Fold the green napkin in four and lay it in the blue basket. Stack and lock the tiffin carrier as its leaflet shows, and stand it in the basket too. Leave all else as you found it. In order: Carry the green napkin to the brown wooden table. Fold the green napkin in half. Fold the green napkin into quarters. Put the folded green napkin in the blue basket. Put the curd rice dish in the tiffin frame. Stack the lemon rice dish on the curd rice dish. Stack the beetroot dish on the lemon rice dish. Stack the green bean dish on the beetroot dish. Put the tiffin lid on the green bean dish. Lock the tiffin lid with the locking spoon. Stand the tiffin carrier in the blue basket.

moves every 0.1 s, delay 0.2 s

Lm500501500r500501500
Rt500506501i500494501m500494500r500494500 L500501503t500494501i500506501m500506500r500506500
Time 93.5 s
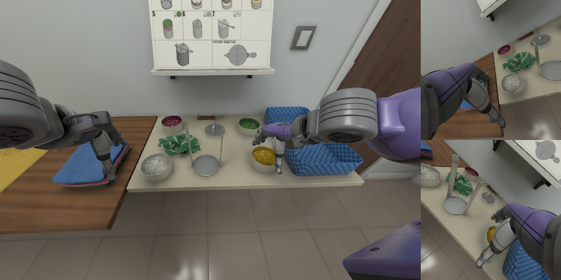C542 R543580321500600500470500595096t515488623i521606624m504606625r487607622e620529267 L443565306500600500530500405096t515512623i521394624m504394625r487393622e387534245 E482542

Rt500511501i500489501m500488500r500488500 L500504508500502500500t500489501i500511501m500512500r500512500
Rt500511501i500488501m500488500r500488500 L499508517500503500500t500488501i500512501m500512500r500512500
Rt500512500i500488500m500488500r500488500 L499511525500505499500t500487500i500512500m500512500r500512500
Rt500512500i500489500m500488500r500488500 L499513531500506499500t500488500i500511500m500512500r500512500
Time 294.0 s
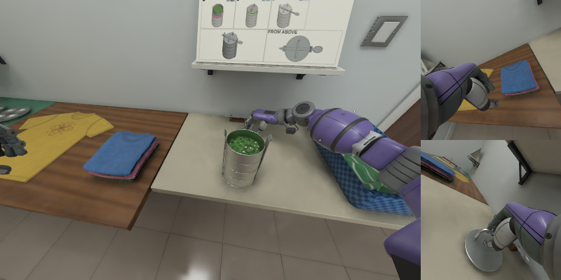C542 R546599377465591522427459555013t515529624i521557626m504557625r488556622e603558286 L407550292497599514523514404023t515473625i521434625m504434625r488433621e380548209 E481542

Rt500505499i500498499m500499499r500498500
R500499500t501510498i499496498m500498499
R500492500t501515497i499493497m500497499
R499484497t501513497i500495498m500496499
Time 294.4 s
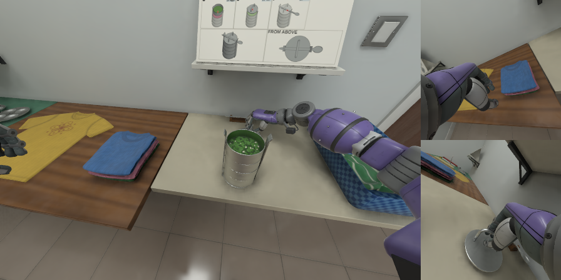C542 R546599378465591522427459555006t515531624i521551626m504552625r488551621e603558286 L407550292497599514523514404023t515473625i521434625m504434625r488433621e380548209 E481542

R495476487499497498500t501511497i500497498m500496499r500496500
R491470476499494496500t501511497i500496498m500497499r500499499
R487466467498492496500t501511497r500498499
R483464464498491496500i499495498m500498500r500499499
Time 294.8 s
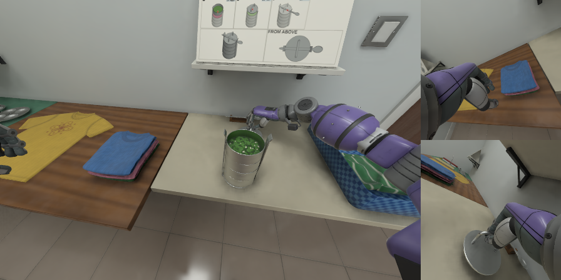C542 R544592374467592520425461553000t515537623i521546624m504548624r487550622e607552284 L406550292497599514523514404023t515473625i521434625m504434625r488433621e380548209 E481542

R477463467498491495500t502512497r500499500
R471461472498491495500
R467460480497491495500i500494498
R466459486497491496500m500499499
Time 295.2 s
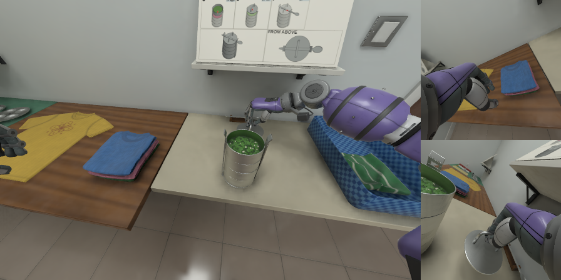C542 R536576359471595514416468544000t515537624i520547624m504546624r487549621e610545283 L406550292497599514523514404023t515473625i521434625m504434625r488433621e380548209 E481542

R469454487498492496500t502512496m500498499e480491525
R476452484498492496500i499492496
R487453477498493496500
R495456469498493497500i498492497
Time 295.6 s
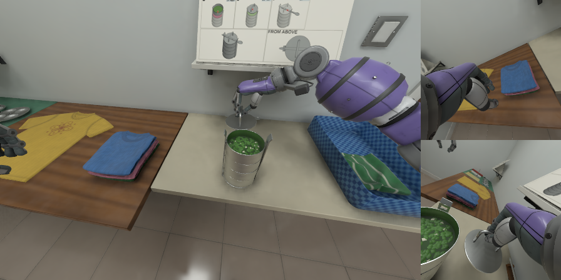C542 R523558352476597508409475534000t515539624i522548625m504546624r487549621e602541292 L407550292497599514523514404023t515473625i521434625m504434625r488433621e380548209 E481542

R503468460498492497500
R508481453498492496500
R510497453498493496500
R510509459498494497500
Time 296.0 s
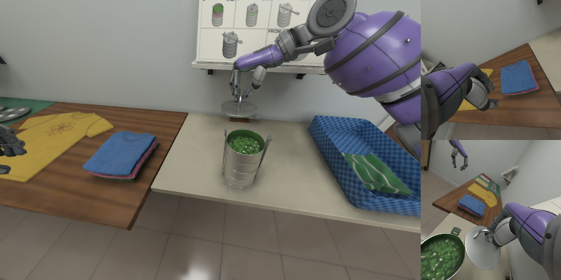C542 R522542337481598503405481524000t515539623i520548625m504546624r487549621e604536292 L407550292497599514523514404023t515473625i521434625m504434625r488433621e380548210 E481542

R508514469498495498500
R505511481499497499500
R502507491
hold
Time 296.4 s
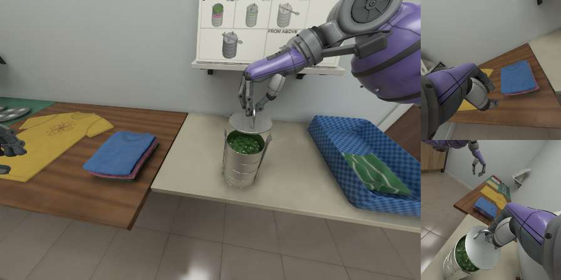C542 R525545322485599500403486517000t515539623i520548625m504546624r487549621e611535284 L407550292497599514523514404023t515473625i521434625m504434625r488433621e380548210 E481542

hold
hold
R497504503
R495509505
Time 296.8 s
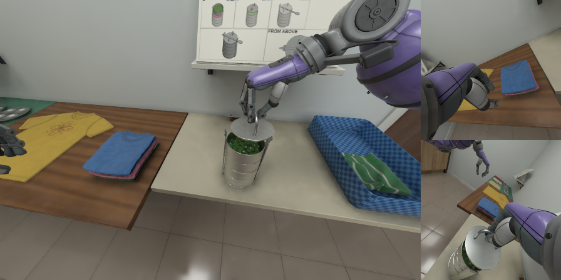C542 R526546320485599499402486517000t515539623i520548625m504546624r487549621e611535283 L407550292497599514523514404023t515473625i521434625m504434625r488433621e380548210 E481542

R496517504
R499522501e505500493
R500521500e506498492
R500517500
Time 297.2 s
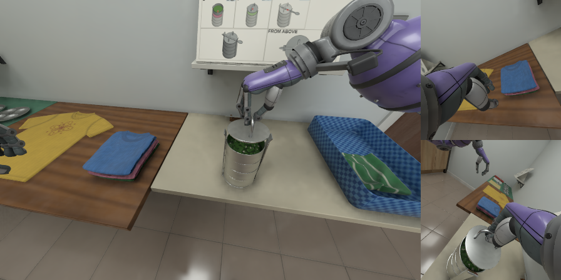C542 R524551322485599499402486517000t515539623i520548625m504546624r487549621e612536282 L407550292497599514523514404023t515473625i521434625m504434625r488433621e380548209 E481542

R500513500
R500510500
R500506500
R500502500
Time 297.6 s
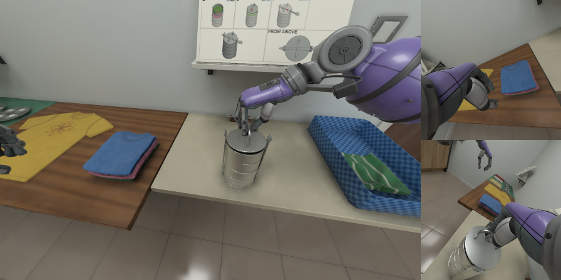C542 R524558322485599499402486517000t515539623i520548625m504546624r487549621e613536281 L407550292497599514523514404023t515473625i521434625m504434625r488433621e380548209 E481542

hold
hold
R500500500t501509497i500494497m501500500r500501500
Rt501501499i501505501m500508501r500508501
Rt500492501i501513501m499515502r500511500
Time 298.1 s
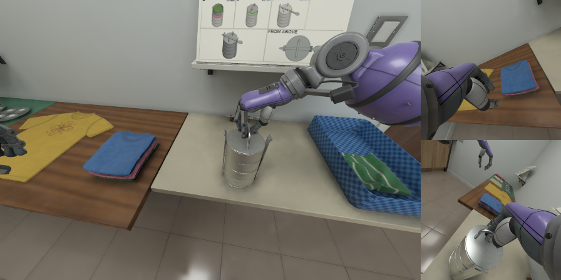C542 R524559322485599499402486517000t515539623i520548625m504546624r488549621e613536280 L407550292497599514523514404023t515473625i521434625m504434625r488433621e380548209 E481542

Rt500489501i500515501m500519502r500514500
Ri500512500m500512501r500510500
Rr500507501
hold
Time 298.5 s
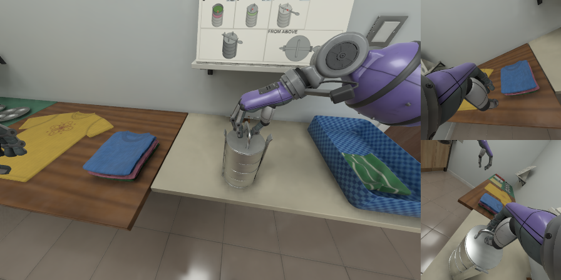C542 R524559322485599499402486517018t515530624i521563626m504564626r487563621e613536280 L407550292497599514523514404023t515473625i521434625m504434625r488433621e380548209 E481542

hold
Rt500499500
hold
R500496500
R500488500
R500477500
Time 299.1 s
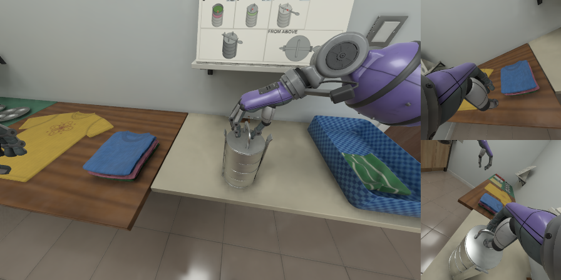C542 R524559322485599499402486517022t515528624i521565626m504565626r487566622e613536281 L407550292497599514523514404023t515473625i521434625m504434625r488433621e380548209 E481542

R501467499
R503466499
R507474499
R507484499
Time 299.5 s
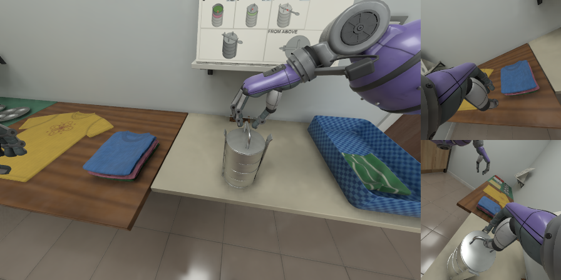C542 R525547322485599500402486517022t515528624i521565626m504565626r487566622e611535284 L407550292497599514523514404023t515473625i521434625m504434625r488433621e380548209 E481542

hold
hold
hold
R500500500t500499500i500503500m500500499
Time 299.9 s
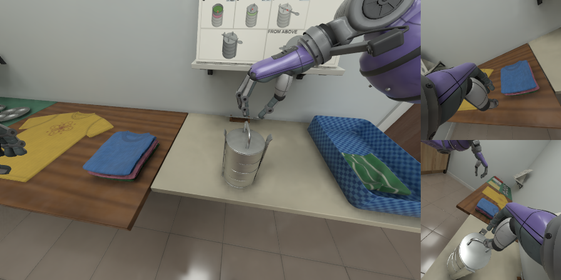C542 R527543321485599499402486517022t515528624i521565626m504565626r487566622e611534284 L407550292497599514523514404023t515473625i521434625m504434625r488433621e380548209 E481542

Rt500491502i499512502m500491493r500495497
Rt500476502i497526502m501481477r501481484
Rt500466500i495532499m502480461r502474465
Rt500469497i495528496m502489463r503480455
Rm501499475r501494465
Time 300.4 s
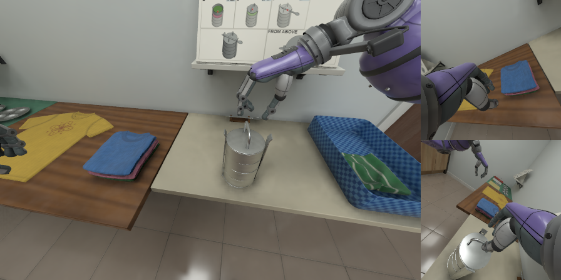C542 R527543321485599499402486517046t515507627i518590628m505546602r489547605e611534284 L407550292497599514523514404023t515473625i521434625m504434625r488433621e380548209 E481542

Rm500500488r500502481
Rm500499494r500501491
Rm500499497
R502503504500502500500t500509501i500495501
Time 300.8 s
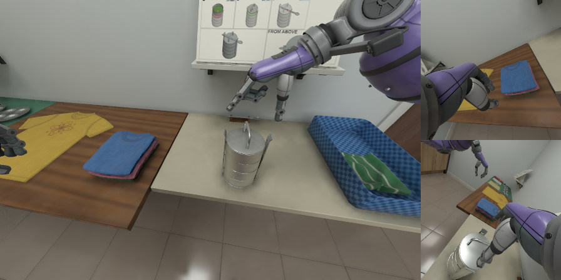C542 R527543321485599499402486517071t515488623i515605624m506544576r490541569e611534284 L407550292497599514523514404023t515473625i521434625m504434625r488433621e380548209 E481542

R505509512499507500500t500515501i500489501r500500499
R508516521499512501500t500515499i500489501
R510521528499516502500t500511494i500488496
R512524532500518503500t501511487i500487488
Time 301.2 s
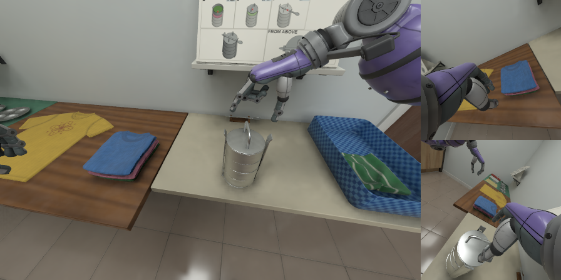C542 R528546326485599500405485526052t515502624i515595625m506544575r490540566e612535282 L407550292497599514523514404023t515473625i521434625m504434625r488433621e380548210 E481542

R513524533500519502500t501509488i500488488
R513524533499519502500t500505499i500495498m500500499r500500499
R512524534499519502500t500500498i500500498r500500501
R513525534499520502500t500501496i500500499r500500501
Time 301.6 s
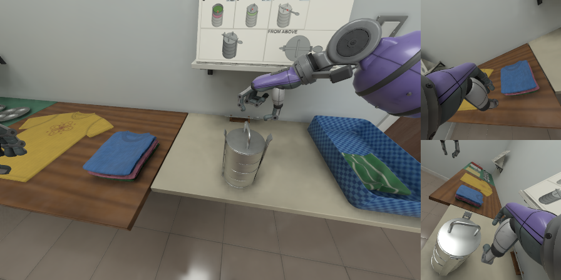C542 R533556340482598503416483551033t516514613i515581615m506544575r490540566e614536279 L407550292497599514523514404023t515473625i521434625m504434625r488433621e380548210 E481542

R513525533500520502500t500504494i500496497m500500499r500500499
R512524533500519503500t500507496i501493498m500500497r500500497
R512525533500519503500t500499498i500500497m500500501r500500499
R512524533500519502500t500498501i500502500m500500501r500500501
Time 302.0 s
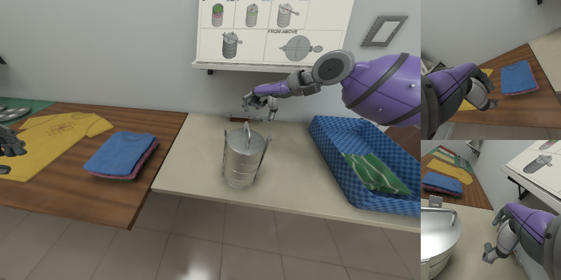C542 R539567355480598507435481573028t516517609i515578613m506544573r490540565e613538280 L407550292497599514523514404023t515473625i521434625m504434625r488433621e380548210 E481542

R512524533499519502500t500501500i500499498m500500499r500501500e492507510
R511523534499519502500t500498499i500501497m500500501r500500501
R512523535500519502500m500500501
R512523534500519502500
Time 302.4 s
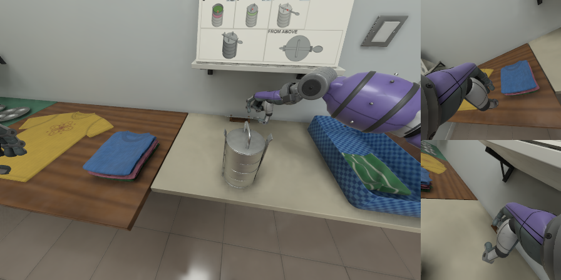C542 R544577369479597511458481589028t515517609i516577610m506544573r490541565e610542283 L407550292497599514523514404023t515473625i521434625m504434625r488433621e380548210 E481542

R512522535499519502500t500499500i500501500
R512522536499520502500
R512522537500520502500
R512521537500520502500
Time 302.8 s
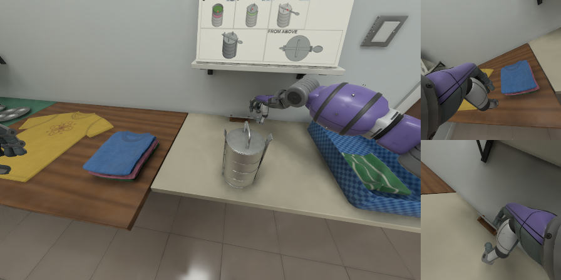C542 R550587384479597515485481597032t516514608i516579609m506544574r490540566e604548290 L407550292497599514523514404023t515473625i521434625m504434625r488433621e380548210 E481542

R512520537499520502500
R511517534499517502500
R509514529500514501500
R505508518500510500500
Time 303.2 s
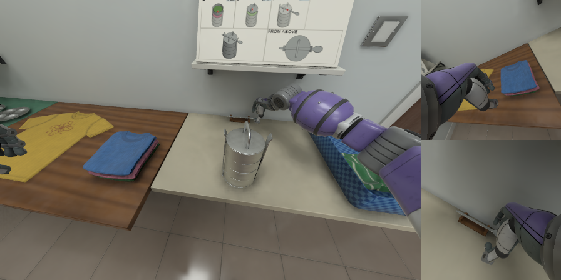C542 R555596400480596519512483598032t516514608i516579609m506544574r490540566e592554297 L407550292497599514523514404023t515473625i521434625m504434625r488433621e380548210 E481542

R502503508
hold
hold
hold
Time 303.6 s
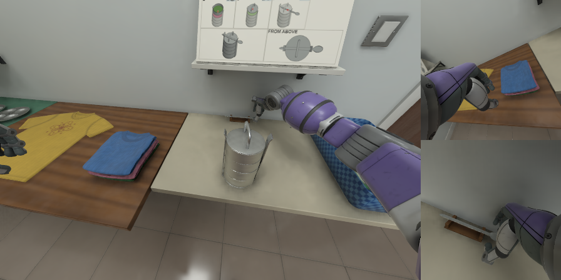C542 R557598405482596521521483596032t516514608i516579609m506544574r490540566e587555300 L407550292497599514523514404023t515473625i521434625m504434625r488433621e380548210 E481542

hold
R499500495t499495508i499505508
R498500491t499491513i499511516
R497502492497500498500t500485514i500512514
R497505494493499497500t501486509i501510507
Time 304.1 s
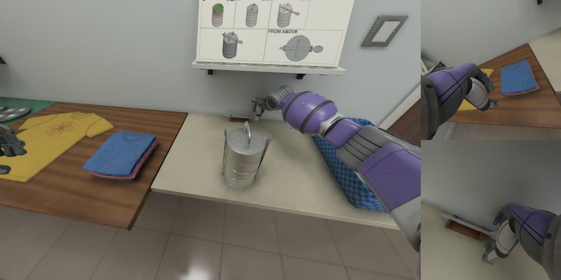C542 R557598403482596521521483596040t515510615i514586618m506544574r490540566e589555299 L407550292497599514523514404023t515473625i521434625m504434625r488433621e380548210 E481542

R496506496492499496500t502491504i501507502
R497504498493499497500
R499502499496500498500t499498500i500502500
hold
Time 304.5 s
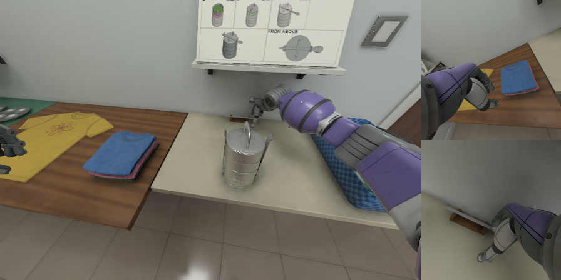C542 R555600400487599511519492598059t517496625i515598626m506544574r490540566e586555301 L407550292497599514523514404023t515473625i521434625m504434625r488433621e380548209 E481542

hold
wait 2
R500505501
R501509502
R501510501
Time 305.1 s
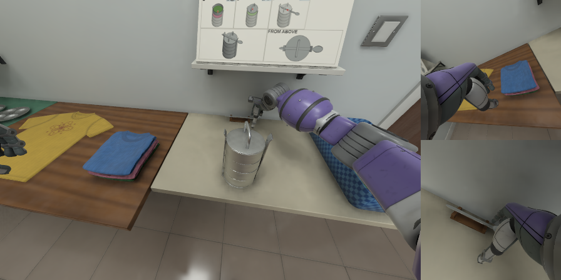C542 R555600400487599510519493598061t515495624i515598625m506544574r490540566e585555302 L407550292497599514523514404023t515473625i521434625m504434625r488433621e380548210 E481542

R500507499
R499504496
R500502495
R500501494
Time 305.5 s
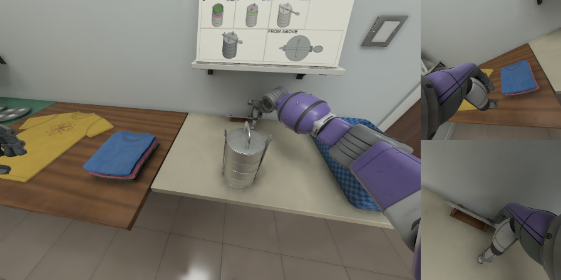C542 R555604400487599510519493598061t515495624i515598625m506544574r490540566e585556301 L407550292497599514523514404023t515473625i521434625m504434625r488433621e380548209 E481542

R499500495
R499499495
R499499495
hold
